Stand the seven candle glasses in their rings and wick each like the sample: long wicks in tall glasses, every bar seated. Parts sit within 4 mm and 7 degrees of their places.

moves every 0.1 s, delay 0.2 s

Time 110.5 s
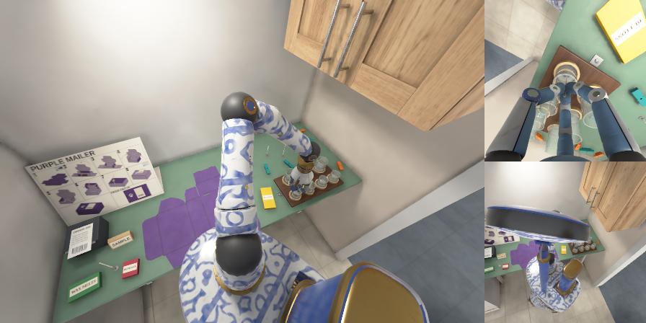C550 R565679361508600499460504591001t500491647i508504647m494504647e497567349 E446550

R486484499t500497500m497501500e483489492
R468480499t500495500i505503500m494503500e470484486
R451482498t500493500i506504500m492505500e459480480
R438488496500500501500m494504500e454480474
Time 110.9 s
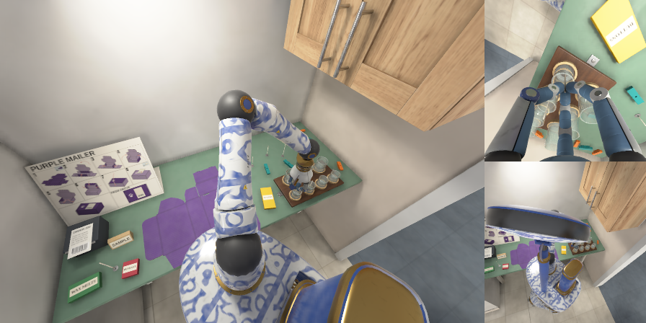C550 R561675361508600500460504591006t500488647i510505646m491505647e490562346 E446550

R432494494e453483471
R430498492e453486467
R430499491e456488464
R430499489500500502500e458490461
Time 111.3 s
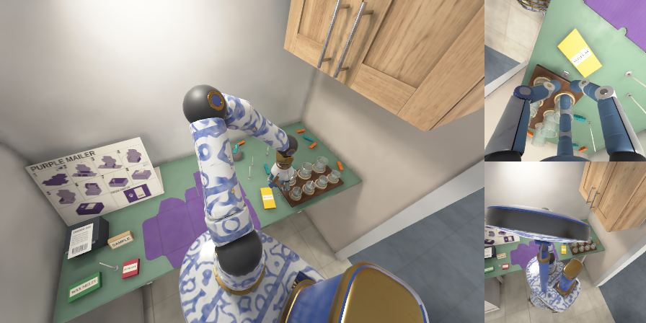C550 R531671358508600500460503591019t500482647i515509646m485509647e470555334 E446550

R431498487
R431499485
R432499483
R432499481499500502500e471498451
